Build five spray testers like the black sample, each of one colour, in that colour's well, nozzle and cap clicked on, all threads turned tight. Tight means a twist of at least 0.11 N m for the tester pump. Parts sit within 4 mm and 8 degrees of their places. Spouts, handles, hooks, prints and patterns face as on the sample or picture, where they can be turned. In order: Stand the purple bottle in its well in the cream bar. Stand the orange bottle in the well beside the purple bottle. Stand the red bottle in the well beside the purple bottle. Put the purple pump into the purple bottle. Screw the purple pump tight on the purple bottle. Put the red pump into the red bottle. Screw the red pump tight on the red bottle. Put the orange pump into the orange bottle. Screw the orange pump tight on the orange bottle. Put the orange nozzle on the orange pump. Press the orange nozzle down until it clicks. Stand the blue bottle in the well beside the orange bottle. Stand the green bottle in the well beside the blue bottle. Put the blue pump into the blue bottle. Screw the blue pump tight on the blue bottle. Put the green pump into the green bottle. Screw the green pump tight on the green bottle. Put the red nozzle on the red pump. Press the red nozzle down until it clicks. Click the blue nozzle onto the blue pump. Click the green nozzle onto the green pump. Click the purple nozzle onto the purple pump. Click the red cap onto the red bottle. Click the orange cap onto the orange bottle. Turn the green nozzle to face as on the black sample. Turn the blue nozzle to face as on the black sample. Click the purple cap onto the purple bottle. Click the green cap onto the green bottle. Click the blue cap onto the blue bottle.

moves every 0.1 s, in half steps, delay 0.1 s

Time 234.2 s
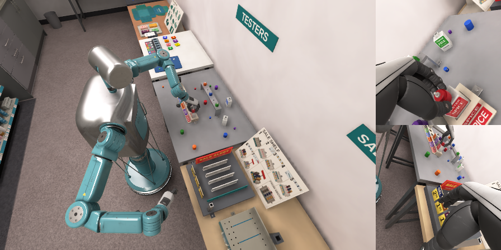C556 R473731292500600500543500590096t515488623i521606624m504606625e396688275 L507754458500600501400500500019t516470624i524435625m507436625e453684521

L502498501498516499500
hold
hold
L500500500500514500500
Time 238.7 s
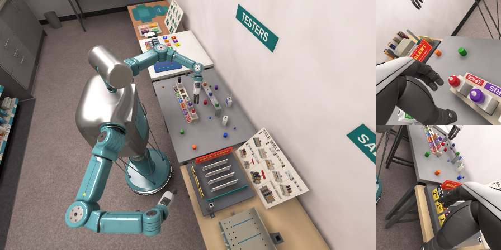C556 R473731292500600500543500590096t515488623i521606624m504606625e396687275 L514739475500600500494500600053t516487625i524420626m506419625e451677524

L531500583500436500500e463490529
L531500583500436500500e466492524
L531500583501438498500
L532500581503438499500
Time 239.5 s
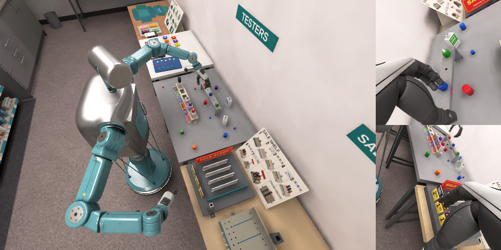C556 R473731292500600500543500590096t515488623i521606624m504606625e396687275 L527739510500600500416500554053t516487625i524420626m506419625e439673532

L528508572501444498500e508482495
L524512560500452500500e514492492
L517516541500462500500
L508520524500474500500
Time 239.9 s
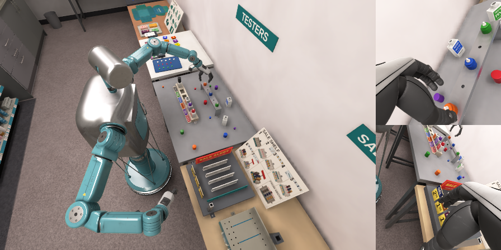C556 R473731292500600500543500590096t515488623i521606624m504606625e396688275 L533740525500600500401500515053t516487625i524420626m506419625e441671532

L505512510501486498500
hold
hold
L500500500
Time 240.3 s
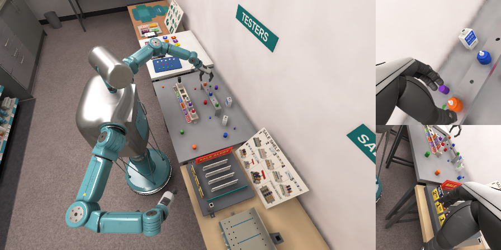C556 R473731292500600500543500590096t515488623i521606624m504606625e396688275 L534743529500600500400500503053t516487625i524420626m506419625e442671531

L500502500t499494500i500503500m500503500
L499514502t499492500i500505500m500505500
L499526502499498502500i500505500
L497534501t500494500i500505500m501505500
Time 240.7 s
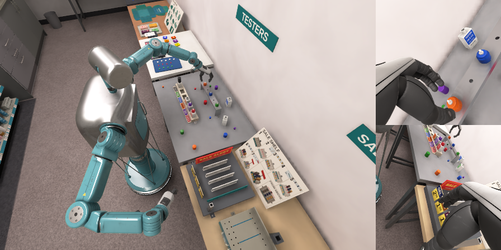C556 R473731292500600500543500590096t515488623i521606624m504606625e396688275 L534745529500600500400500503044t515482625i524423626m506423625e442672531

L498534499t500495500i500506500m501505500
L499532502t500495500i500506500m500505500
L500526500t500495500i500506500m500505500
L500518500t500495500i500506500m500505500
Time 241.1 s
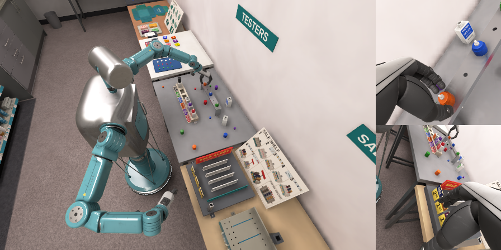C556 R473731292500600500543500590096t515488623i521606624m504606625e396688275 L533751529500600500400500502033t515477625i524429626m507428625e443675530

L500510500t500494500i500506500m500505500
L500504500t500494500i500506500m500505500
Lt500497500i500506500m500505500
Lt500500499i500501499m500505499
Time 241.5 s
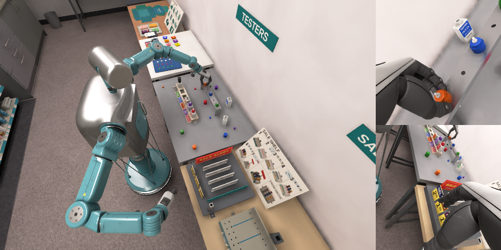C556 R473731292500600500543500590096t515488623i521606624m504606625e396688275 L534754529500600500400500502022t515471625i524435626m507434626e444676530

Lt501493498i499503499m500502499
Lt501485496i499505498m500503498
Lt502480495i499508498m500505498
Lt501485496i499507498m499505498
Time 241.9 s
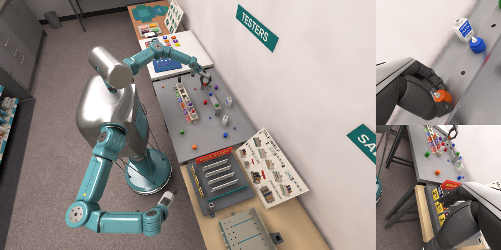C556 R473731292500600500543500590096t515488623i521606624m504606625e396688275 L534754529500600500400500502021t515471625i524436626m507435625e444676530

Lt502487496
L500498500i498508498
L500480500t502487496m500506498
L500456500
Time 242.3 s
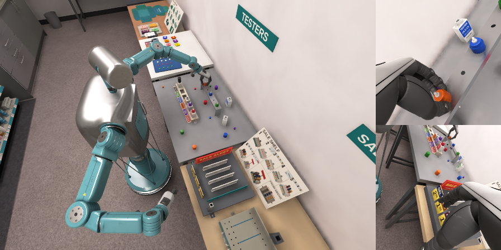C556 R473731292500600500543500590096t515488623i521606624m504606625e396688275 L533753529500600500400500502019t515470624i524436626m506435625e444676530

L500430500500494500500t501486496e490458508
L498412499500484500500i499509497
L494398494500474500500
L485398483500468500500t502485496m500507498
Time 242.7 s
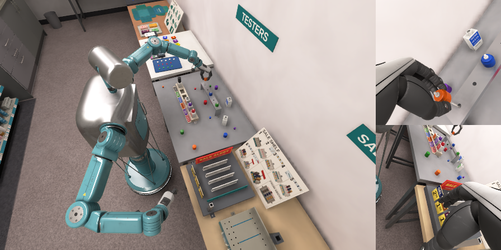C556 R473731292500600500543500590096t515488623i521606624m504606625e396688275 L533737529500600500400500494019t515470624i524436626m506435625e441669531

L463416461499462502500t502484495m500507497e464464515
L443440441499460502500t503482495i498510497m500508497e462476516
L431462429500458500500e468486513
L424480422500458500500e479488508
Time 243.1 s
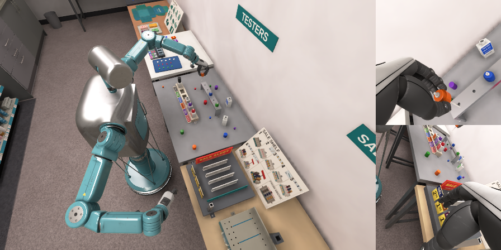C556 R473731292500600500543500590096t515488623i521606624m504606625e396687275 L524721519500600500406500467019t515470624i524436625m506435625e434660535

L422494418500458500500
L422504418500458500500
L422518421499458502500
L425532424499458502500
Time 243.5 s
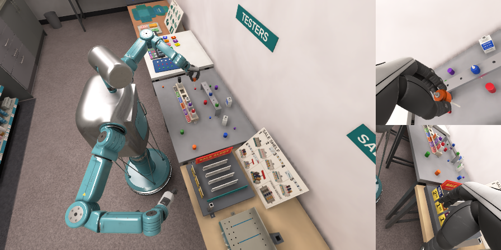C556 R473731292500600500543500590096t515488623i521606624m504606625e396687275 L508720502502600500420502440019t515470625i524436625m506435625e432658535

L438548437499462502500
L458560455499468502500e556508467
L475558475499474502500
L490546489499482502500
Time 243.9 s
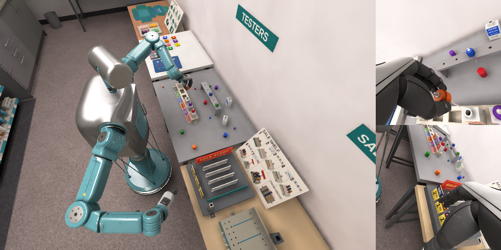C556 R473731292500600500543500590096t515488623i521606624m504606625e396687275 L497730491502600501438502421019t515470625i524436625m506435625e441659530

L497526498
L498508499499498502500
L500500500
hold
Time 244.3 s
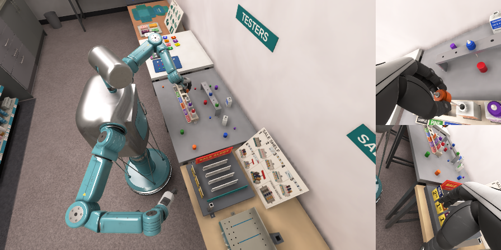C556 R473731292500600500543500590096t515488623i521606624m504606625e396687275 L496734490502600500443501418019t515470625i524436625m506435625e445661528

L500502500
L500514500
L500528500499498497500
L500540500
L500544500
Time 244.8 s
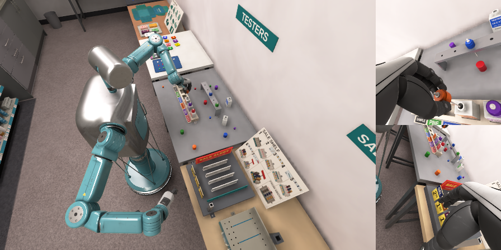C556 R473731292500600500543500590096t515488623i521606624m504606625e396687275 L496737490502600500444501417019t515470625i524436625m506435625e446663528

L500546500e511518493
L500542500e513516491
L501534498e507520497
L500528500
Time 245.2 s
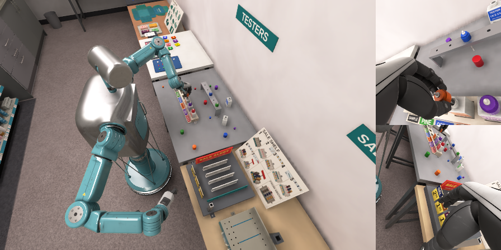C556 R473731292500600500543500590096t515488623i521606624m504606625e396687275 L496746490503600500444501417019t515470625i524436625m506435625e448667526

L500520500
L498516499e498520503
L500508500e499514502
L499504502e500504500
